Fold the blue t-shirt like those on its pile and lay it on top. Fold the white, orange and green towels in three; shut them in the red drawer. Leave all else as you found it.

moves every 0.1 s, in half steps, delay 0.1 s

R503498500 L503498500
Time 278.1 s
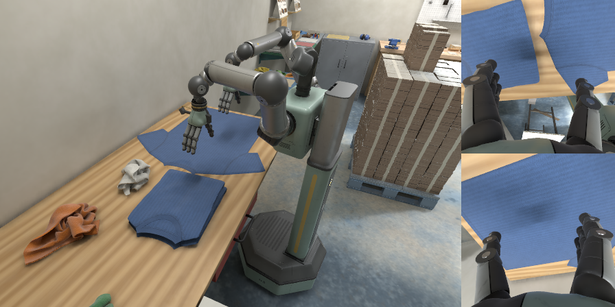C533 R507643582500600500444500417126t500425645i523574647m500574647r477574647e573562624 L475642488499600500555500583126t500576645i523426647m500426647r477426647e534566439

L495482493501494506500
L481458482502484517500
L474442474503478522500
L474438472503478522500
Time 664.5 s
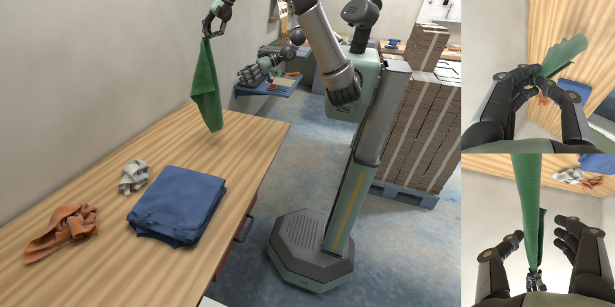C533 R517596563410543490511500401049t500467645i523534647m500534647r477534647e595535638 L481553565453587513581549467000t500504642i523496644m500486647r477496644e562512502

R484498495502514501500t500508498i500496499m500495499r500495499 L503496518508490499500
R484500495499514502500t500501500i500497500m500497500r500497500 L503498515508490499500
R482500493499514502500t500501500i500499500m500499500r500499500e487494459 L502498514507490501500
R479500494500512500500t500504500i500497500m500498500r500497500e492488455 L502500517506490499500
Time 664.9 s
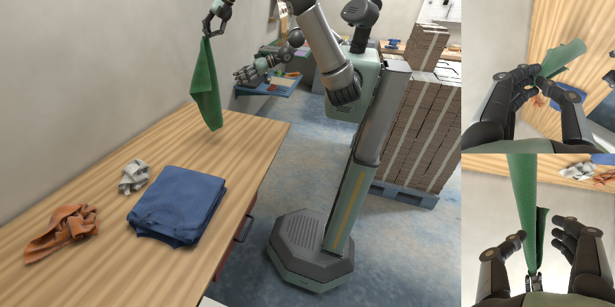C533 R513596562410543499501500400042t500471644i523530646m500531646r477530646e592533628 L480552569453587515584550477000t500504642i523496644m500486647r477496644e562513505

R478500495502512501500t500500501m500498500e493486454 L503498518507490498500
R481500498500512503500t500503500i500498500r500498500e494490457 L502498517507490498500
R490500497t500498500i500499500m500498500r500499500e497496475 L503498510
R498498499500502500500t500498500 L503498502502498501500
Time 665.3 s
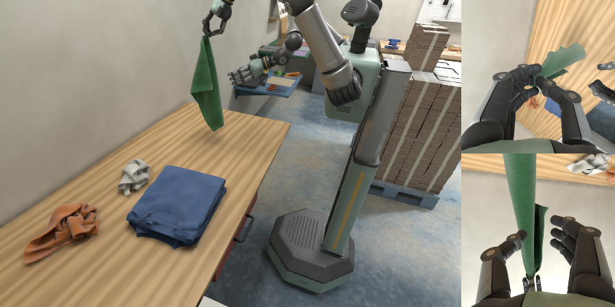C533 R508597561409542507492500400039t500472645i523529646m500529646r477528646e590530618 L480553573453587515586549485000t500504642i523496644m500486647r477496644e561514509

hold
hold
hold
hold
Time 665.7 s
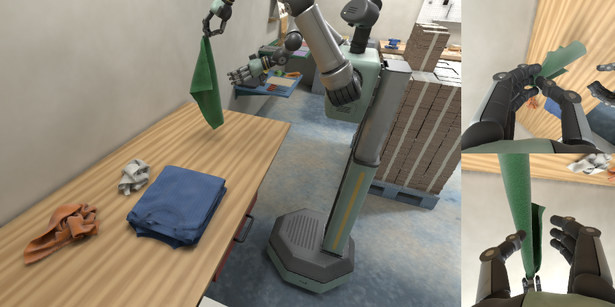C533 R508597561410542508492500400040t500471645i523528646m500528646r477528646e591530617 L480552573452586515586550486000t500504642i523496644m500486647r477496644e561514509

hold
R504498501 L504498501
hold
hold
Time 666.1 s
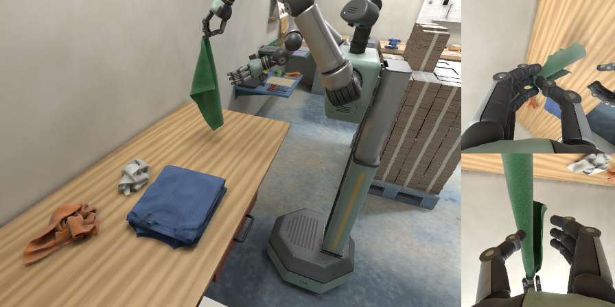C533 R508597561410542507492500400040t500471645i523528646m500528646r477528646e591530617 L480552573452586515586550486000t500504642i523496644m500486647r477496644e561514509

hold
hold
hold
hold
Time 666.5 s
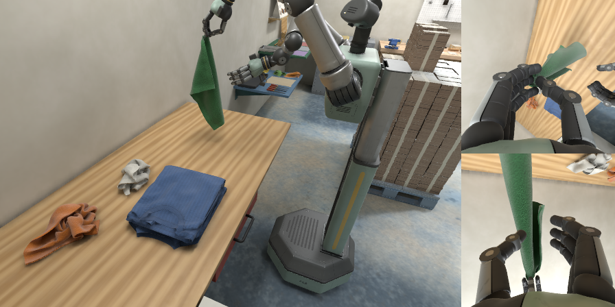C533 R508597561410542507492500400040t500471645i523528646m500528646r477528646e591530617 L480552573452586515586550486000t500504642i523496644m500486647r477496644e561514509

hold
hold
hold
hold
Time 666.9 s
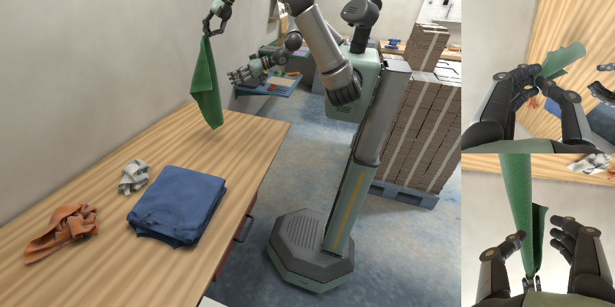C533 R508597561410542507492500400040t500471645i523528646m500528646r477528646e591530617 L480552573452586515586550486000t500504642i523496644m500486647r477496644e561514509

hold
hold
hold
hold
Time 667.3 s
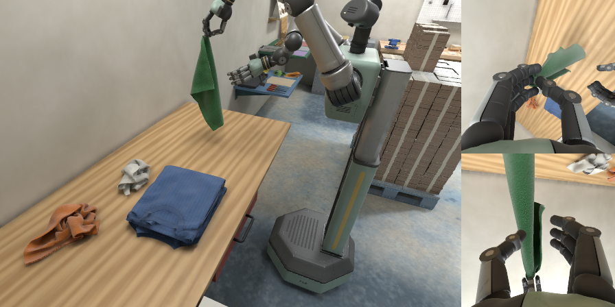C533 R508597561410542507492500400040t500471645i523528646m500528646r477528646e591530617 L480552573452586515586550486000t500504642i523496644m500486647r477496644e561514509

hold
hold
hold
hold
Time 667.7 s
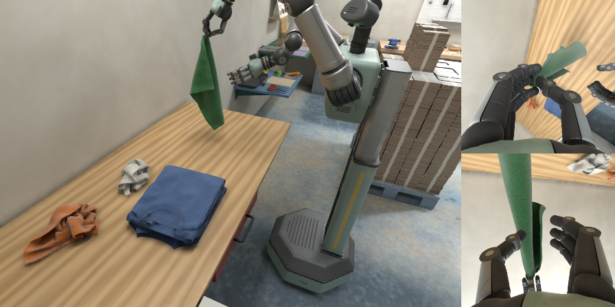C533 R508597561410542507492500400040t500471645i523528646m500528646r477528646e591530617 L480552573452586515586550486000t500504642i523496644m500486647r477496644e561514509

hold
hold
hold
hold
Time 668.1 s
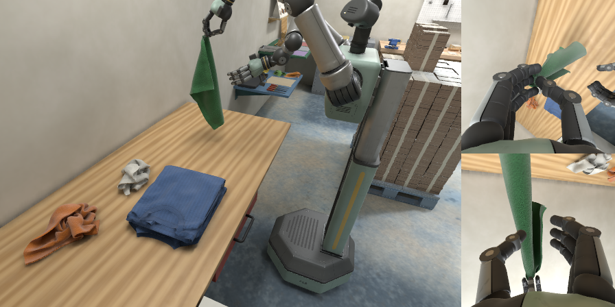C533 R508597561410542507492500400040t500471645i523528646m500528646r477528646e591530617 L480552573452586515586550486000t500504642i523496644m500486647r477496644e561514509

hold
hold
hold
hold
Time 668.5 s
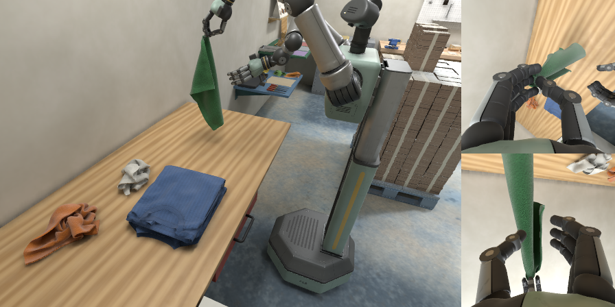C533 R508597561410542507492500400040t500471645i523528646m500528646r477528646e591530617 L480552573452586515586550486000t500504642i523496644m500486647r477496644e561514509

hold
hold
hold
hold
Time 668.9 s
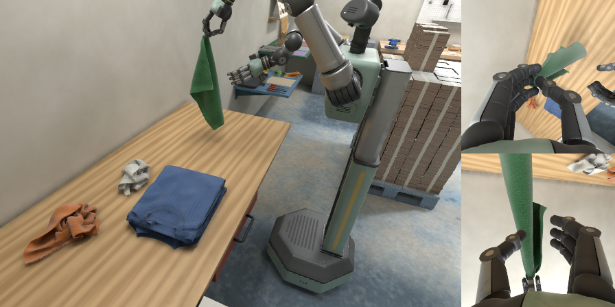C533 R508597561410542507492500400040t500471645i523528646m500528646r477528646e591530617 L480552573452586515586550486000t500504642i523496644m500486647r477496644e561514509

hold
hold
hold
hold
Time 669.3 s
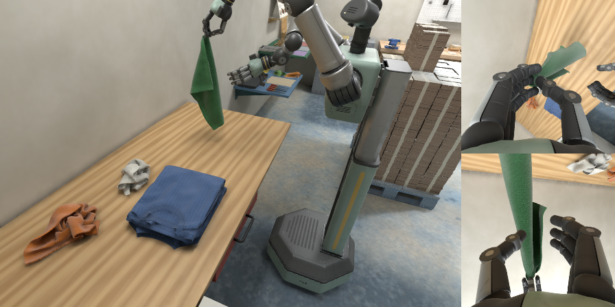C533 R508597561410542507492500400040t500471645i523528646m500528646r477528646e591530617 L480552573452586515586550486000t500504642i523496644m500486647r477496644e561514509

hold
hold
hold
hold
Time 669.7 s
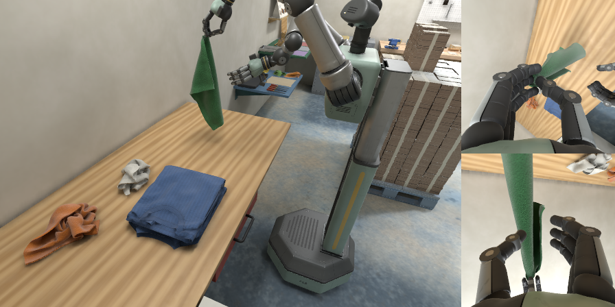C533 R508597561410542507492500400040t500471645i523528646m500528646r477528646e591530617 L480552573452586515586550486000t500504642i523496644m500486647r477496644e561514509

hold
hold
hold
hold
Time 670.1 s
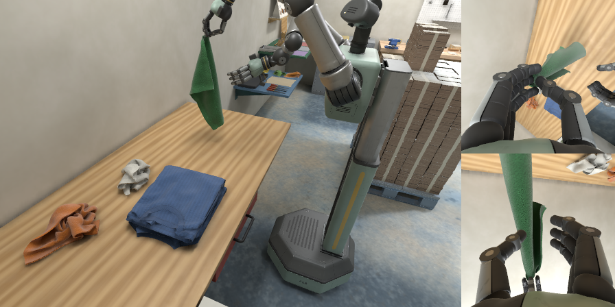C533 R508597561410542507492500400040t500471645i523528646m500528646r477528646e591530617 L480552573452586515586550486000t500504642i523496644m500486647r477496644e561514509

hold
hold
hold
hold
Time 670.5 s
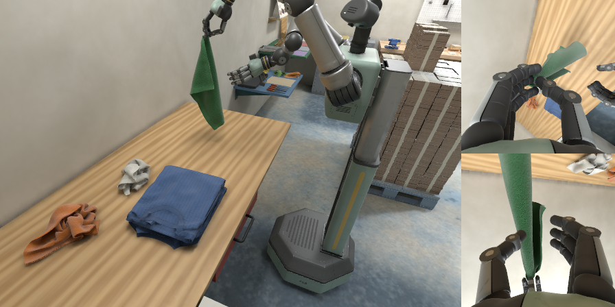C533 R508597561410542507492500400040t500471645i523528646m500528646r477528646e591530617 L480552573452586515586550486000t500504642i523496644m500486647r477496644e561514509

hold
hold
hold
hold
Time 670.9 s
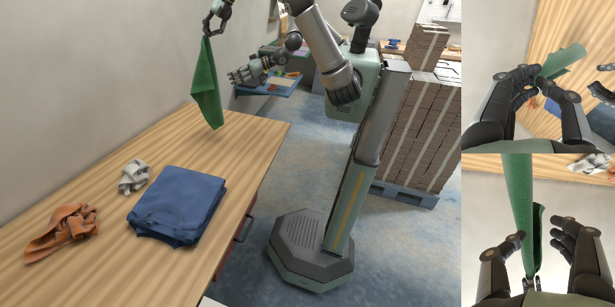C533 R508597561410542507492500400040t500471645i523528646m500528646r477528646e591530617 L480552573452586515586550486000t500504642i523496644m500486647r477496644e561514509

hold
hold
hold
hold
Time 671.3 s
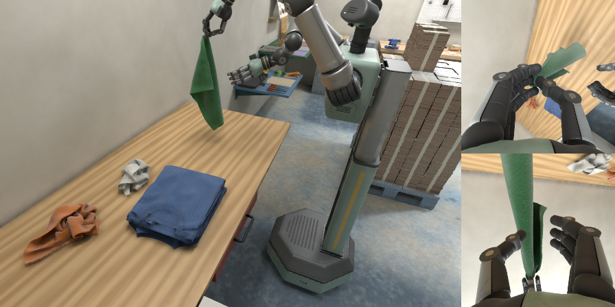C533 R508597561410542507492500400040t500471645i523528646m500528646r477528646e591530617 L480552573452586515586550486000t500504642i523496644m500486647r477496644e561514509

hold
hold
hold
hold
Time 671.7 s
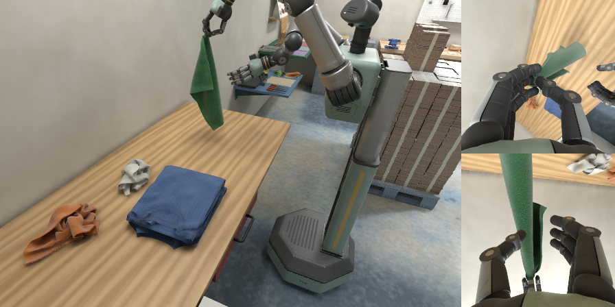C533 R508597561410542507492500400040t500471645i523528646m500528646r477528646e591530617 L480552573452586515586550486000t500504642i523496644m500486647r477496644e561514509

hold
hold
hold
hold
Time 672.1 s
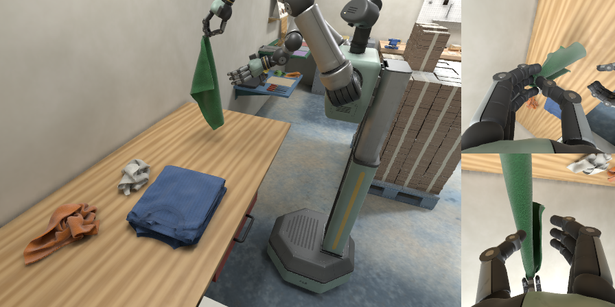C533 R508597561410542507492500400040t500471645i523528646m500528646r477528646e591530617 L480552573452586515586550486000t500504642i523496644m500486647r477496644e561514509

hold
hold
hold
R495502491499506502500t500501500i500498500m500499500r500499500e497496472
R484506482500510503500t500503500i500499500e496490441
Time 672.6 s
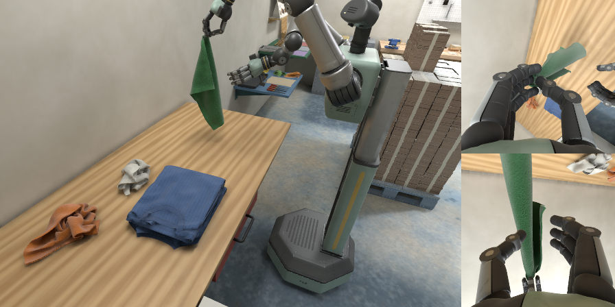C533 R508597561410542507492500400040t500471645i523528646m500528646r477528646e591530617 L480552573452586515586550486000t500504642i523496644m500486647r477496644e561514509

R478508477500510503500t500501500e492498440
R476508478500510503500m500501500
R477508484500512503500t500504500i500498500m500498500r500498500
R476510488500512503500t500501500i500499500m500499500r500499500
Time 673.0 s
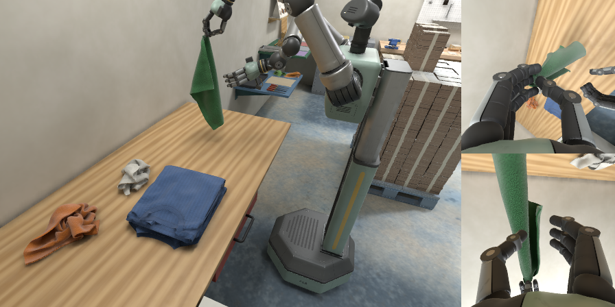C533 R503599557410540514484500401038t500472645i523527646m500527646r477528646e589529604 L480552573452586515586550486000t500504642i523496644m500486647r477496644e561514509

R475510493502512504500t500503500i500496500m500496500r500496500 L503500502
R475510493502512504500t500503500i500498500m500499500r500499500e476536466
R475510496500510503500t500500501i500499500e472544480 L504498501
R474514500500508503500t500502500i500497500m500497500r500497500e477538487
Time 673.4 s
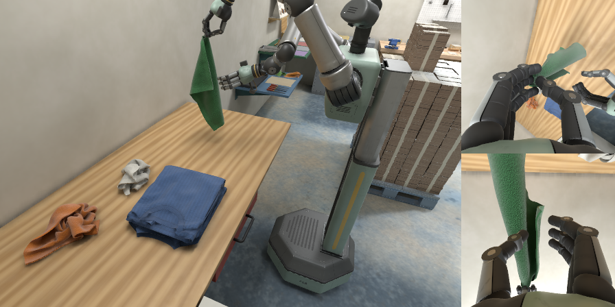C533 R497601555411538523475500403033t500475644i523525646m500525646r477525646e585535595 L480553573452587515586550486000t500504642i523496644m500486647r477496644e561514509

R473512504t500502499i500499500m500499500r500499500
R475510508t500507498i500497500m500497500r500496500
R476508511t500501500r500499500
R476508514t500501500i500499500m500499500
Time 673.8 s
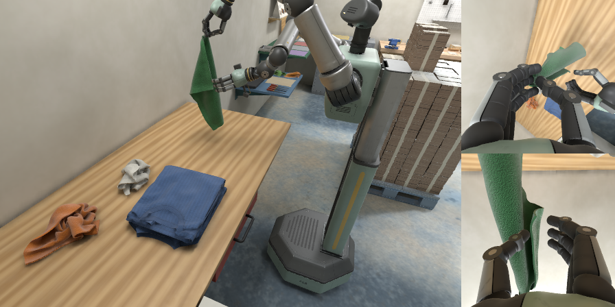C533 R490604555411537527471500404029t500477644i523523646m500523646r477523646e581541593 L480553573452587515586550486000t500504642i523496644m500486647r477496644e561515509

R474508513t500506498i500496499m500496499r500497499
R476508514t500499500i500501500m500501500r500501500
R475506516t500503500i500498500m500498500r500498500
R478504515t500497502i500501501m500500501r500500501
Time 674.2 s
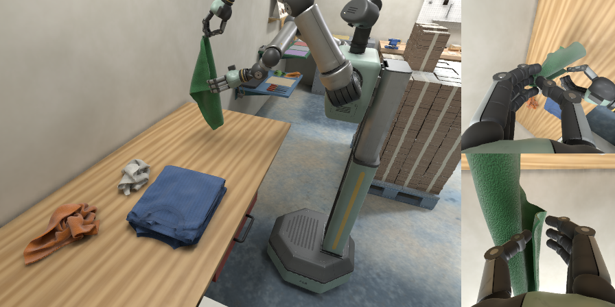C533 R484607558411537527471500404023t500481643i523520646m500521646r477521646e580543595 L480552573452586515586550486000t500504642i523496644m500486647r477496644e561515509

R490500510
R500498503t500497501
hold
hold
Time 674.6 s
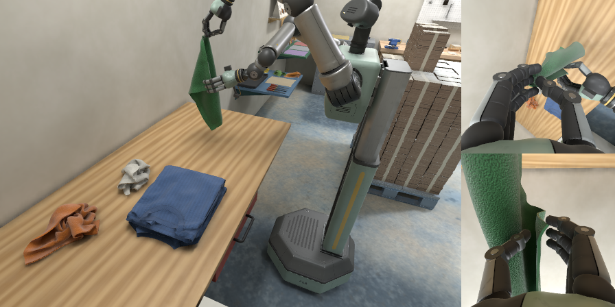C533 R480607560411537527472500404025t500478645i523521647m500521647r477521647e579545596 L480553573452587515586550486000t500504642i523496644m500486647r477496644e561515509

hold
hold
hold
hold
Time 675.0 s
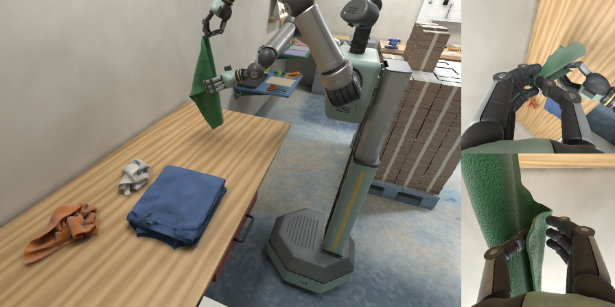C533 R480607560411537526472500404026t500477645i523521647m500521647r477521647e579545596 L480552573452586516586550486000t500504642i523496644m500486647r477496644e561515509

R504498501500502500500
hold
hold
R503498502
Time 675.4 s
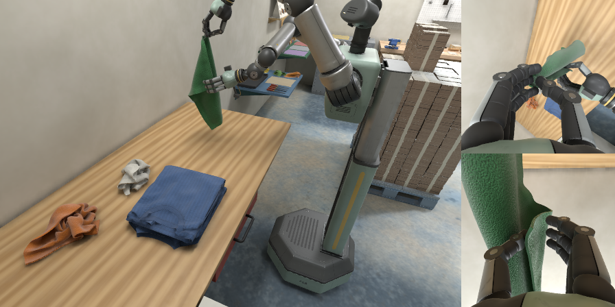C533 R480607560411537527471500404026t500477645i523521647m500521647r477521647e579545595 L480552573452587515586550486000t500504642i523496644m500486647r477496644e561515509

hold
hold
hold
hold
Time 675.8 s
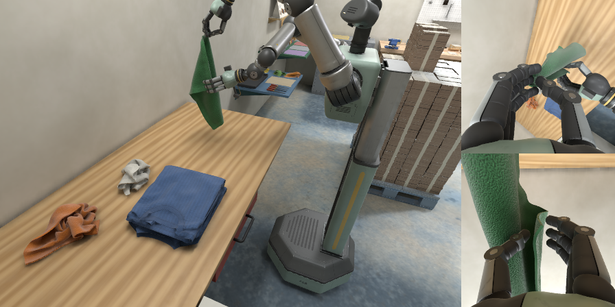C533 R480607560411537527471500404026t500477645i523521647m500521647r477521647e579545595 L480552573452586515586550486000t500504642i523496644m500486647r477496644e561515509

hold
hold
hold
hold
